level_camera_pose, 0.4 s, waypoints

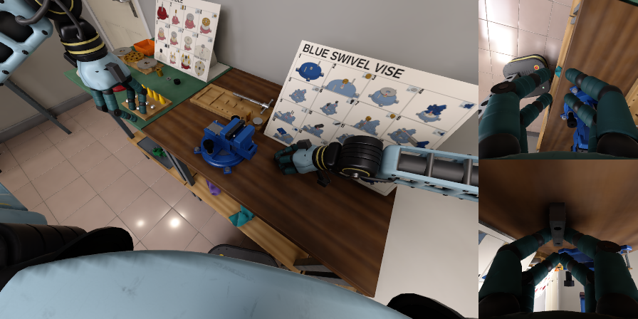R 138 425 289, -46 74 49, -73 0 -68, 7, tips 19 -12 131, 19 11 131, -19 7 131, -19 -4 131. L -280 274 336, 0 100 0, 40 0 92, 16, tips 18 16 131, 19 -16 131, -19 -16 131, -19 16 131. Base. Camera 454, 0 83 56, 100 0 0
R535606322454574549427500432007t500500500i500500500m500500500r500500500 L430569334500600500540500592016t500500500i500500500m500500500r500500500 B500500500

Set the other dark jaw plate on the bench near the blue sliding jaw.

R534606322454574549427500432014t500495500i500505500m500505500r500496500 Li500499500
